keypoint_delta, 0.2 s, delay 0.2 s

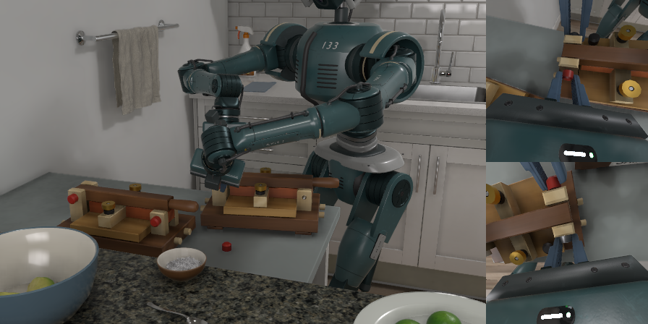R -48 440 1275, -3 97 -25, -99 1 16, 20. L -64 440 1173, -6 68 73, 96 25 -15, 19. Base. Camera 543, 0 31 95, 100 1 0

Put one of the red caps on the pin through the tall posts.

R500501501495499502505500500 L500500498482495503516504498 B500500500
